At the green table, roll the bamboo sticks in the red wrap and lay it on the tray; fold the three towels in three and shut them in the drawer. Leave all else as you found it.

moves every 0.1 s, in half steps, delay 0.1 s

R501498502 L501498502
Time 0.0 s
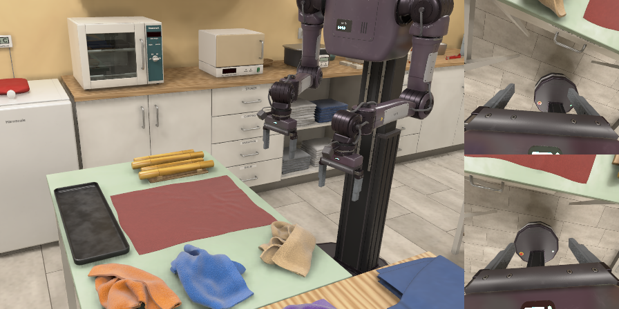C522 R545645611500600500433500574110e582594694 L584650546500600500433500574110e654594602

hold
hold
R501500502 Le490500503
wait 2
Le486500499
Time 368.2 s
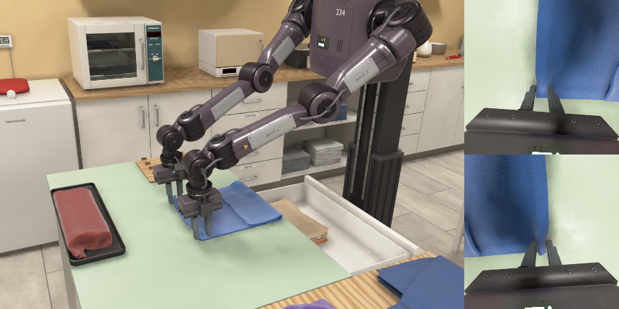C522 R460669562505600503411506455020e523577610 L484669512505600503589494545024e561577534

hold
R504502504500500500497 L507502501500500500497
hold
R504502504501500501497 L506502500499500501497
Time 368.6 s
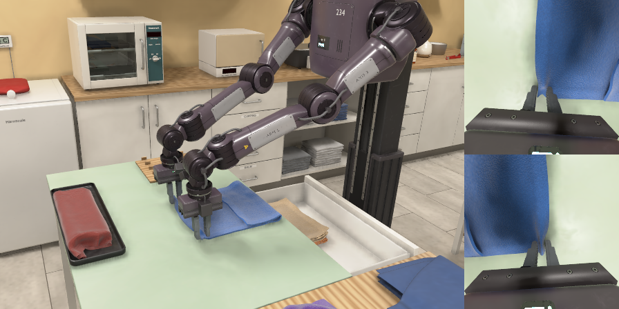C522 R460669562505600502411505455014e524578611 L484669512505600503589495545018e561577534

hold
R504502504500500500497 L507502501500500500497
hold
R503502506500500500497 L506502500500500500497
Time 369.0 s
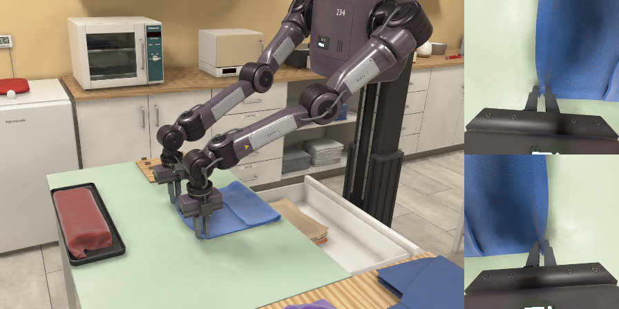C522 R460669562505600502411505455008e524577611 L484669512504600503589495544013e562578534

hold
L506502500500500500497
hold
L506502500499500499497
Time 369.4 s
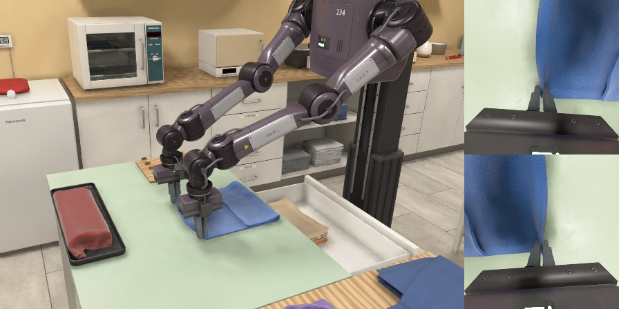C522 R460669562505600502411506455005e523577611 L484669512504600503589495544006e562577534

R504502504500500500508
L507502501499500501500
L507502501
hold
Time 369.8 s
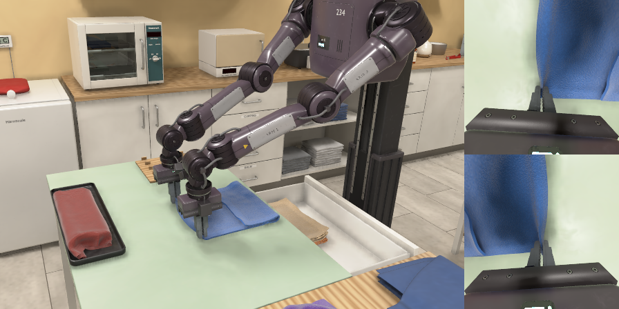C522 R460669562505600502411506455005e523577611 L484669512505600502589495544004e562577534

L507504501500500500508
hold
L507502501
hold
hold
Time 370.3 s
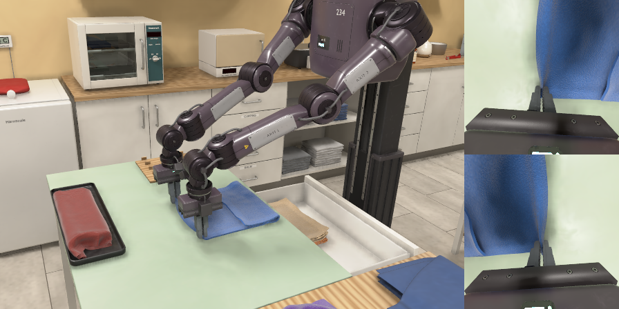C522 R460669562505600502411506455005e523577611 L484669512504600502590495544004e562578534

R514482511501500501505 L517482505500500500505
R524460515 L529462511
R534446519 L536448515
R534440519 L534440516
